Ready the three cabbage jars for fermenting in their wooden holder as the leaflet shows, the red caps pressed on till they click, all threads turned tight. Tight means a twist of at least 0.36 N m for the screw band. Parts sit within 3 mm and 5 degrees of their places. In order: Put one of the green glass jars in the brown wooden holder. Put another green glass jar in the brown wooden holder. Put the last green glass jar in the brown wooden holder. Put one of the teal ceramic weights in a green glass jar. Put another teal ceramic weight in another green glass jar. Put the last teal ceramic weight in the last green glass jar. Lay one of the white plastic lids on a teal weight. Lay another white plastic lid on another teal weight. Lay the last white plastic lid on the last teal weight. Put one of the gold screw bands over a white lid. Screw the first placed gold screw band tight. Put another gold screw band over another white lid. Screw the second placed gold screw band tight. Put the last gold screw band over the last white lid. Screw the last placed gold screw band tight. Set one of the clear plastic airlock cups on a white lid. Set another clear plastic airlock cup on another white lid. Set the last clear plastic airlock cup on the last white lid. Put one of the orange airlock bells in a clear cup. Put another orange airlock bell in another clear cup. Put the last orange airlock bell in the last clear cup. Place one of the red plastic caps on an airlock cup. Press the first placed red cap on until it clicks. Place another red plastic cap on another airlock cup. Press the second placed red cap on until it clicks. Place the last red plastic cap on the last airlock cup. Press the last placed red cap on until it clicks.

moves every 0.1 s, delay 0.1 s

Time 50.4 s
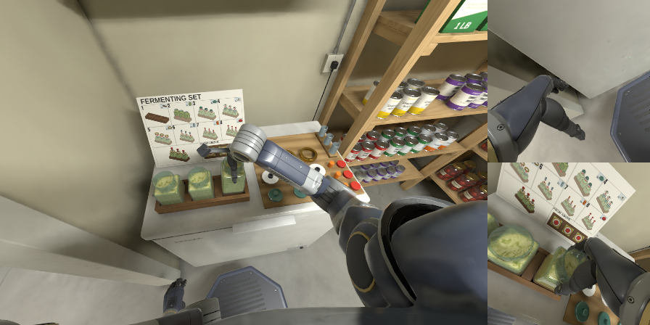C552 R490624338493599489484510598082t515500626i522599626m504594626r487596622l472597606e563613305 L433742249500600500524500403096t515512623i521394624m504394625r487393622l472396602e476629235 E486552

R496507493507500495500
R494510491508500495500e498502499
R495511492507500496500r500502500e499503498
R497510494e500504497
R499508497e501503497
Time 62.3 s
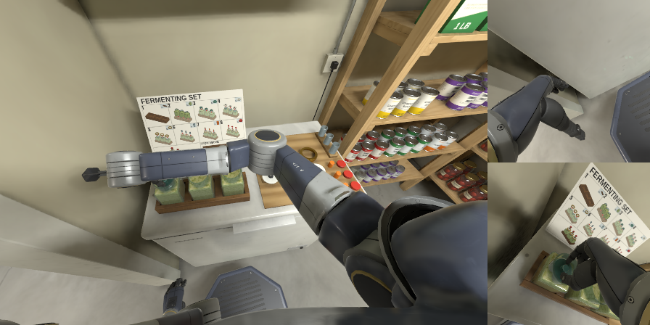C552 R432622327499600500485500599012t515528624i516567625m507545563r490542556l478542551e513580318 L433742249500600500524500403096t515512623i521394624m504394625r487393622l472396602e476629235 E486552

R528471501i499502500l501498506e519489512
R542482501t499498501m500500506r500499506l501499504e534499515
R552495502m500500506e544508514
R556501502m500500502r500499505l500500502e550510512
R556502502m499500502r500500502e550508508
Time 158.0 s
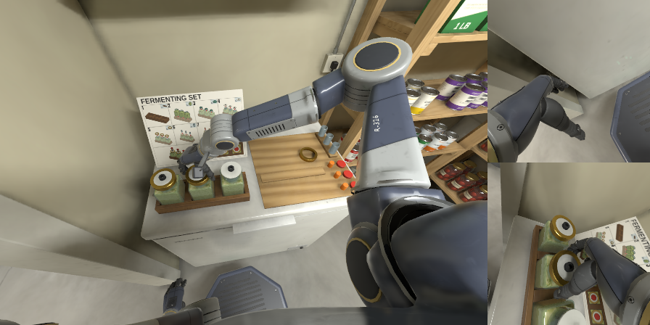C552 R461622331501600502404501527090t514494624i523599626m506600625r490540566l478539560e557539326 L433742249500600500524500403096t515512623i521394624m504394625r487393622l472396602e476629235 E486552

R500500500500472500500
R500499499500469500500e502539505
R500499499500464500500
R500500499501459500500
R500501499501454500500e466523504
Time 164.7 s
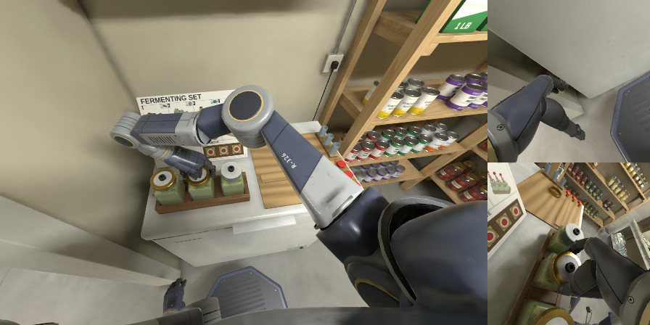C552 R460623332500600499600500502072t512504625i526590626m508592625r490543556l478541551e503553314 L433742249500600500524500403096t515512623i521394624m504394625r487393622l472396602e476629235 E486552

Rt498499500i500501500m500501500
Rt498498500i500502500m501502500
Rt498498500i500503501m501503500
R500500497t499495500i500505501m500505500r500499501l500500501
Rt502494500i498506500m499505500r500498504l500499503
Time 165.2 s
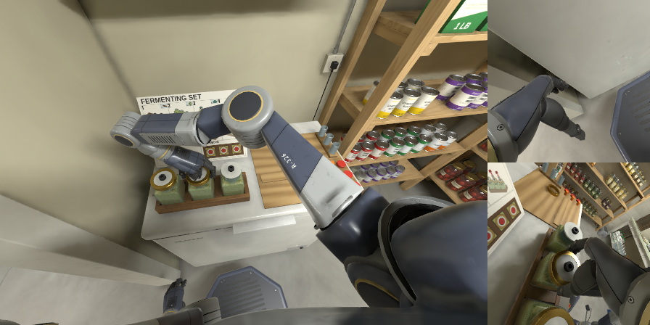C552 R460623332500600498600500500080t510500624i527595626m509596625r490543556l478541551e503553315 L433742249500600500524500403096t515512623i521394624m504394625r487393622l472396602e476629235 E486552

Rt504496500i498503499m498503500l501497504
R501497500t504498500i498501499r500499506l501498505
R502488499
R504478500501499500500t501496500i499504500m499503500r500499504l500499503e505483500
R511470503501494500500r500499503l500500502e513473503
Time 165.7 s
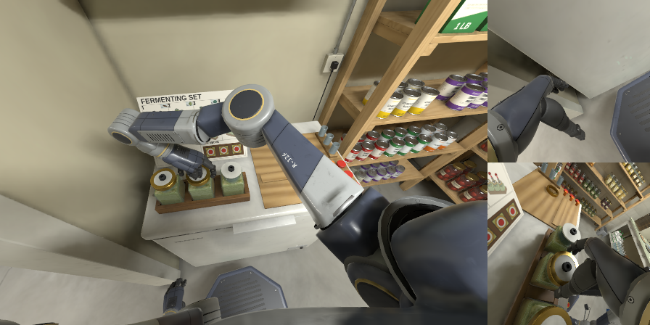C552 R460620331500600498600500499090t514494624i524599625m507600625r490541563l479539557e503552315 L433742249500600500524500403096t515512623i521394624m504394625r487393622l472396602e476629235 E486552

R521470508501487501500e523465507
R536483514501479500500l500500501e537464511
R547497519500473500500l500500501e546470513
R550503521499471500500e553479514
R550504520500470500500t501500500r499500501
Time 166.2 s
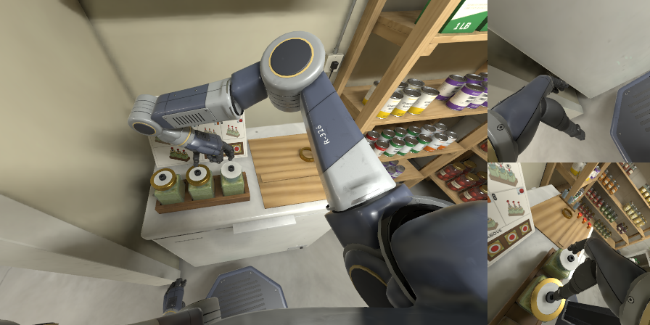C552 R477611339500600500594500535096t514491624i524603625m506602625r491540565l479539559e519535319 L433742249500600500524500403096t515512623i521394624m504394625r487393622l472396602e476629235 E486552

R549504519500470500500e561491509
R549504519500470499500e568503508
R549506520500470500500e572509503
R548509519500470500500e575515497
R547514518500470500500e576525490
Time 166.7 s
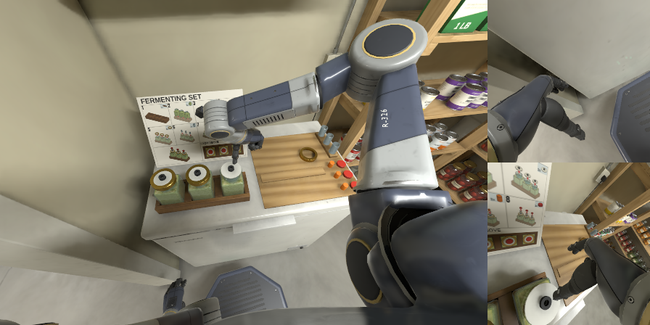C552 R504614350500600499559501580096t515491624i524603625m506602625r490540566l478539559e555532323 L433742249500600500524500403096t515512623i521394624m504394625r487393622l472396602e476629235 E486552

R546519518501470500500e575528481
R545520519501470500500e571529472
R545519518501470500500e563520464
R545520518500470500500e552508460
R544521518500471500500e540503462
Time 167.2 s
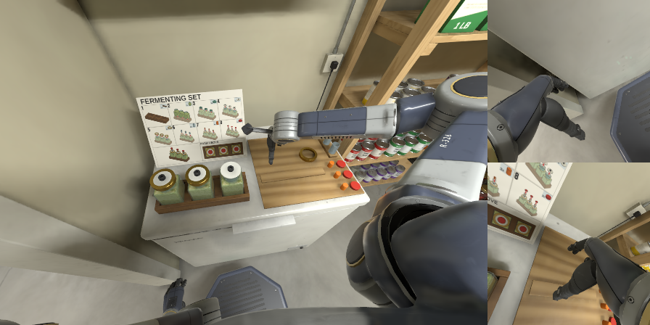C552 R528624361501600500505500600096t515491624i524603625m506602625r490540566l478539559e593545311 L433742249500600500524500403096t515512623i521394624m504394625r487393622l472396602e476629235 E486552

R540519517500473500500e527500470
R537517515500476500500e515495480
R532513514500479501500e509496487
R527511512501483501500e507503491
R524510511501485500500e512521489
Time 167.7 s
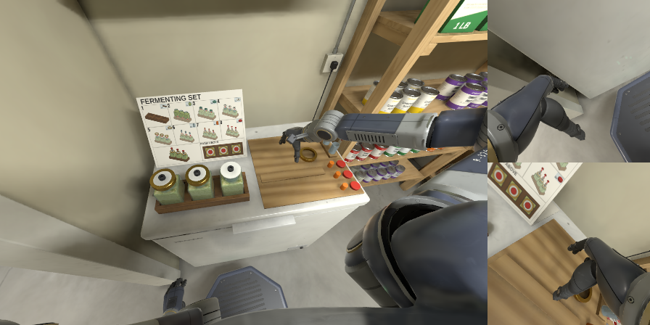C552 R548634369500600499460501592096t515491624i524603625m506602625r490540566l478539559e606544297 L433742249500600500524500403096t515512623i521394624m504394625r487393622l472396602e476629235 E486552

R524509510501484499500e516541486
R526510511501482499500e514558484
R530513512500479499500e506564487
R532515512500477500500e496558495
R533515513500477500500
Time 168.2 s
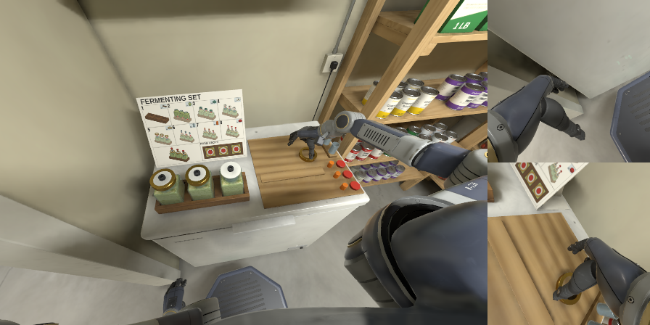C552 R563640376500600500432500573096t515491624i524603625m506602625r490540566l478539559e612568290 L433742249500600500524500403096t515512623i521394624m504394625r487393622l472396602e475629235 E486552

R530514512500478499500
R522510509501483499500
R514506505501489500500
R507502502
hold
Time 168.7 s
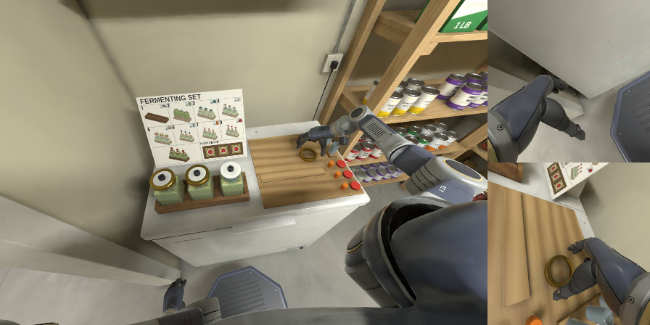C552 R576646381499600500413499549096t515491624i524603625m506602625r490540566l478539559e605581296 L433742249500600500524500403096t515512623i521394624m504394625r487393622l472396602e476629235 E486552

hold
R499506499500500499500
R499513499
R499516499
R499514499t500506500i500498500m500496500
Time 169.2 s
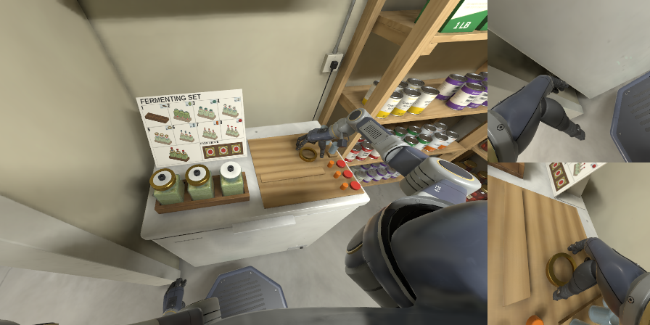C552 R576650382500600500413500549096t515491624i524603625m506602625r490540566l478539559e604583297 L433742249500600500524500403096t515512623i521394624m504394625r487393622l472396602e476629235 E486552

R498508499t500514500i500490500m500488500
Ri500489500m500488500
Rt500505500i500490499m500495500
Rt500503501i500502500
Rt500517500i500497501m500494500r500501498l501501499
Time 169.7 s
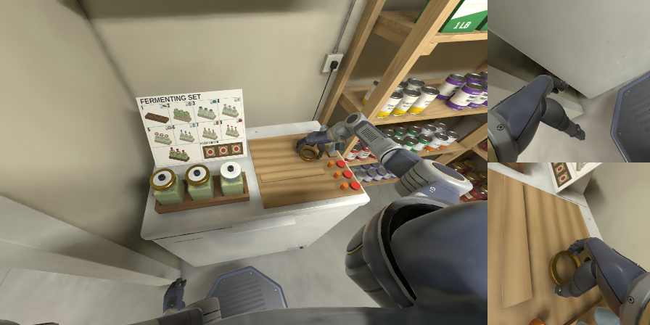C552 R576654382500600500413500549077t515501624i524592625m506593625r490540566l478539559e603585297 L433742249500600500524500403096t515512623i521394624m504394625r487393622l472396602e476629235 E486552

Rt501531498i499490501m500487499r500500497l501500497
Rt502540494i499481501m500480498l501500497
R499497498t502537494i499481500m500480497r500500497l501500497
R496490497500498499500t502535494r500500497e502493502
R492483495500494499500t502533495i498483500m500481497r500500497l500500498e503488502
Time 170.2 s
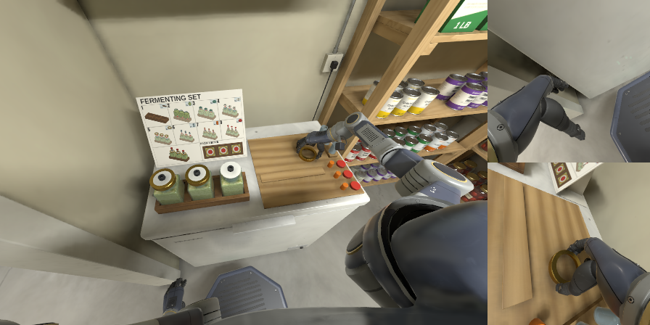C552 R576653381500600500413500549073t515505625i524593626m506593625r490540562l479539556e603585297 L433742249500600500524500403096t515512623i521394624m504394625r487393622l472396602e476629235 E486552

R482480490500486500500t502530496i498485500m500483498r500500497l500500498e501489503
R472480484500478500500t502526498i499488501m500487499l500501498e498491507
R462479480500470500500t501521499i499491501m500489500r500501497l500501498e493492512
R457477477500466500500t501518500i499492501m500491500e490490516
R455476476499464501500t500516500r500501498l500501498e486490519
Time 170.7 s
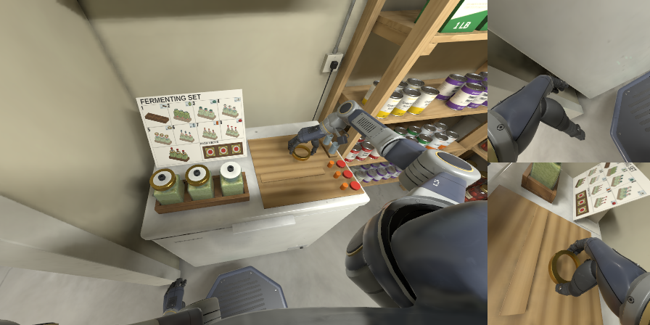C552 R562642374501600501401501512074t516505624i524593626m506593625r490540558l478540552e603579300 L433742249500600500524500403096t515512623i521394624m504394625r487393622l472396602e475629235 E486552

R455477475499463500500t500518499m500490499r500501499e483488522
R454477475500463500500t501525498i499488501m500487499r500502499l500501499e480488523
R454476475500463500500t501532496i499485500m500483498e477487523
R454476475499464500500e472487525
R454476476499464500500t501531496r500501499e467487526
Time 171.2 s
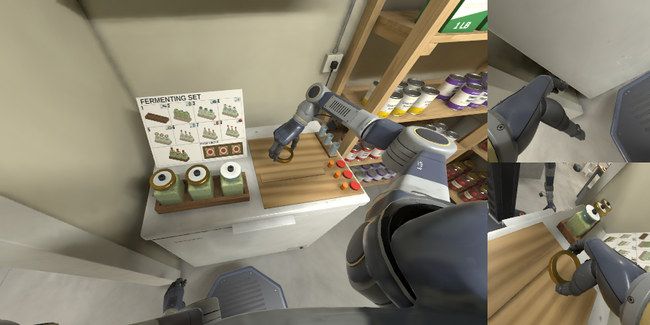C552 R537630361500600501417501445073t515505624i523593626m506593625r490542556l478541551e594573311 L433742249500600500524500403096t515512623i521394624m504394625r487393622l472396602e476629235 E486552

R454476476500463500500t501529497m500484498e464486525
R454476475500463500500t501526498i499487501m500485499e460488523
R454477475499464500500t501524498i499488501m501487499e456486521
R454478475499464500500t501522499i499489501m501488499e453484518
R454482475500464500500t501521499i499490501e449477514
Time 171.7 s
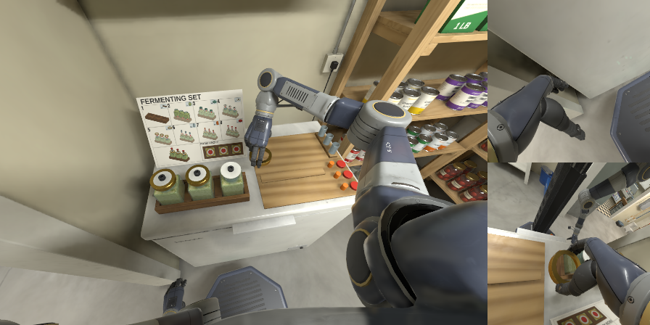C552 R512617348500600501473500404073t515505625i524593626m506593625r490543556l478541551e574565324 L433742249500600500524500403096t515512623i521394624m504394625r487393622l472396602e476628235 E486552

R455486475500465500500e446473511
R460493478500470500500t501525498i499489501m500487499e450482506
R466499481500476500500t501528497i499487500m500486498e457490502
R477502487500483500500m500485498e467491500
R487502492500489500500t501528497e479493499
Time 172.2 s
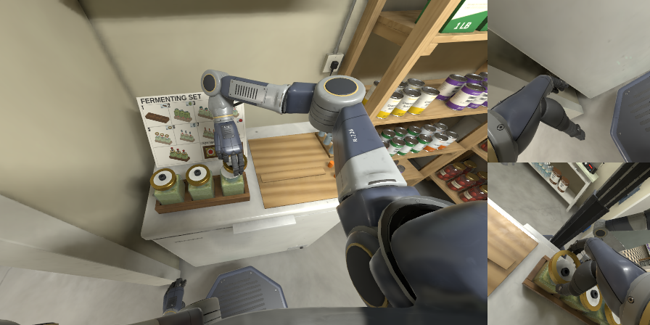C552 R490613337500600500529500404073t515504624i524593626m506592625r490543556l478541551e548554329 L433742249500600500524500403096t515512623i521394624m504394625r487393622l472396602e476629235 E486552

R495500496t501527498m500486499
R499500498500499500500t501524498i499489501m500487499
Rt501522499i499490501m500489499
Rt501521499i499491501
Rt501520499
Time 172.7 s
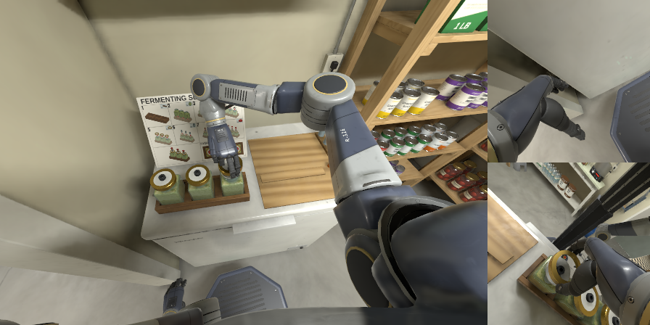C552 R488613336500600500536500407073t515504624i524593626m506593625r490543556l478541551e542553329 L433742249500600500524500403096t515512623i521394624m504394625r487393622l472396602e476629235 E486552

Rt501521499
Rt501522499i499490501
hold
R501500499t501525498i499488501m501487499
Rt501526498
Rt501527498i499487501m500486499
hold
R501501499500500502500
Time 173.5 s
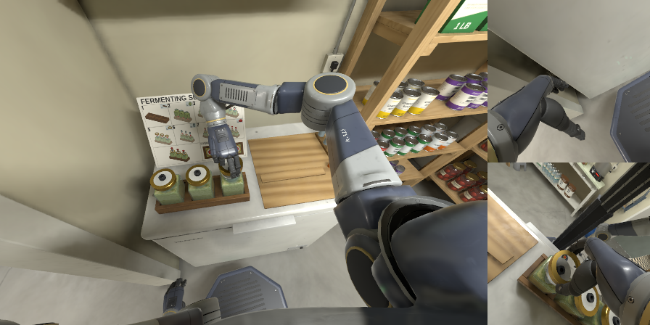C552 R488614336500600500535500406073t515504624i524593626m506592625r490543556l478541551e542553329 L433742249500600500524500403096t515512623i521394624m504394625r487393622l472396602e476629235 E486552

R502506500499500504500
R503508501498499506500
R503507501498499508500t501528497
R503506500499500509500
R503505499499500508500
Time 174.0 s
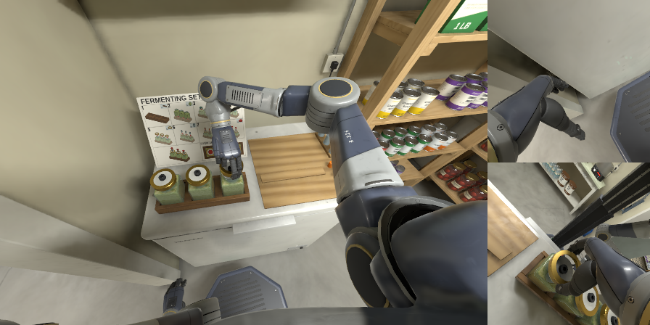C552 R489617337491600498536501407073t515504624i524593626m506592625r490543556l478541551e547556329 L433742249500600500524500403096t515512623i521394624m504394625r487393622l472396602e476629235 E486552

R501503499499500506500
R497502498t501526498m501486499
R495503498500500498500t501524498i498488500m501487499e491498500
R495504498502500492500
R497504498502500489500t501523498i498489500
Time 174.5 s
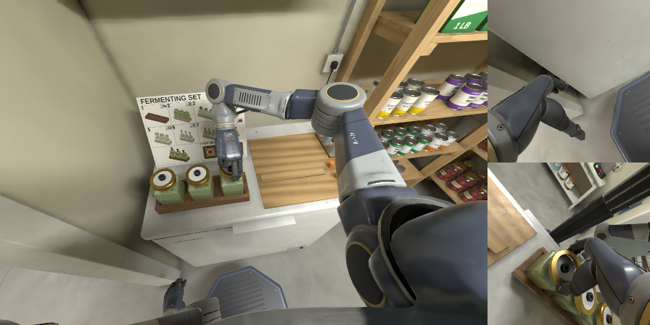C552 R488619336484599497536503407073t516505624i524593626m506593625r490543556l478541551e549557329 L433742249500600500524500403096t515512623i521394624m504394625r487393622l472396602e476629235 E486552

R499504499502500489500t500522499m500488499
R500503499502500492500t500521499i499490501m500489499
R501501499501500496500t500520499i499491501
Rt500519499m501490499
Rt500520499i499490501m501489499
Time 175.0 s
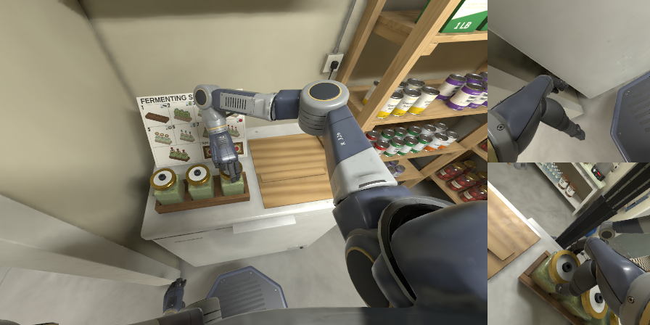C552 R488621336500600500536500407074t515504624i523593626m506593625r490543556l478541551e542557329 L433742249500600500524500403096t515512623i521394624m504394625r487393622l472396602e476628235 E486552

Rt501522499m501488499
hold
Re501511501
Rt501524499i499488501m501487499e502518500
R501500499e501520500
R501500499500501500500t500525498e500516500
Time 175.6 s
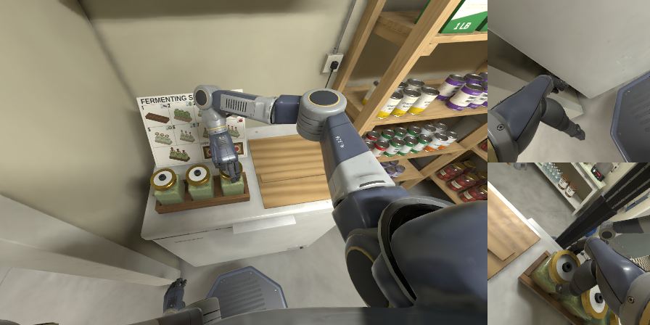C552 R488621336499600500536500407074t515505624i523593626m506593625r490543556l478541551e542561329 L433742249500600500524500403096t515512623i521394624m504394625r487393622l472396602e476629235 E486552

R501500499500507500500t501528497i499486500m500485498e505505500
R501500499500516500500t501529497e510495501
R501500499500527500500t503529497e519496501
R501500499500536500500t503528498
R501500499500543500500t503526498i498488501m500486499e539506497
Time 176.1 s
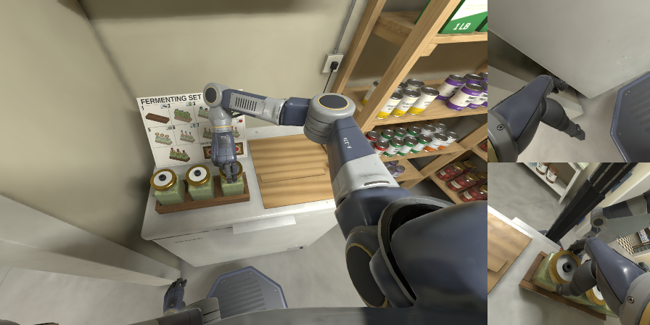C552 R488621337500600500506500400073t514505624i524593626m506593625r490543556l478541551e548564329 L433743249500600500524500403096t515512623i521394624m504394625r487393622l472396602e476629235 E486552

R502501499500549500500t503524498i498489501m500487499
R502501499500553500500t502523498m500488499
R501500499500554501500e553507484
R501500498500554501500e551498481
R501500498500553501500t502522499i499489501
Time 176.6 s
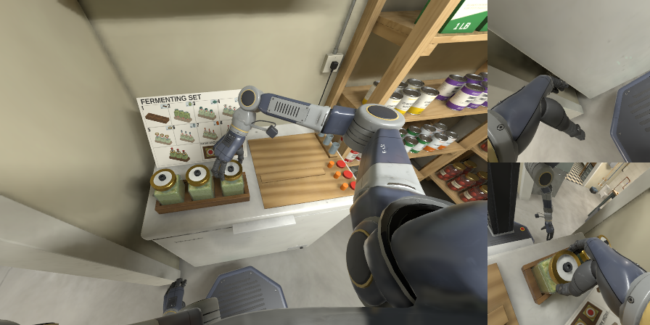C552 R488621336500600500422500438073t515505624i523593626m506593625r490543556l478541551e573567324 L433743249500600500524500403096t515512623i521394624m504394625r487393622l472396602e476629235 E486552

R501500498500548500500e532481484
R500500498501542500500t502521499m501488499
R500500498501539500500e510462492
R500500498501534500500
R500500498500530500500t502523498m500487499
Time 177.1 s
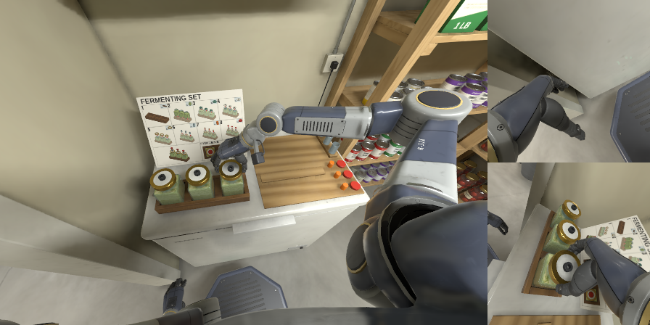C552 R488621336500600500401500516074t515505624i524593626m506593625r490543556l478541551e588554317 L433742249500600500524500403096t515512623i521394624m504394625r487393622l472396602e476628235 E486552

R500501498500529500500e491476501
R500501498500530500500
R500500498500532500500
R500500498500533500500
R499500498500536500500t503521499m500488499e478511514
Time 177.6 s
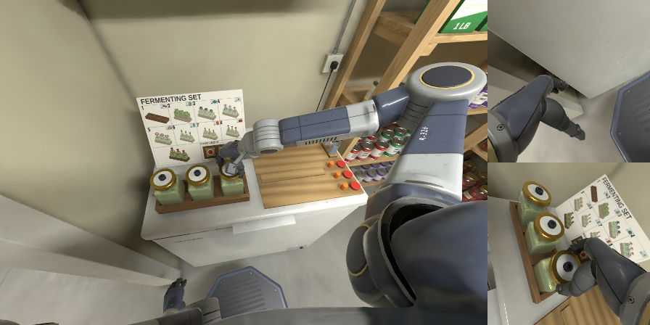C552 R489622336500600500426500567073t515505624i523593626m506593625r490543556l478541551e584544318 L433742249500600500524500403096t515512623i521394624m504394625r487393622l472396602e476629235 E486552

R499500498500543499500t503520499
R499500499500550499500t502519499i498490500m500489499e449510520
R498500499500554500500
R498500499500554499500m501490500e441513514
R499500499500554499500t501519500i499492501m501491500e442508508
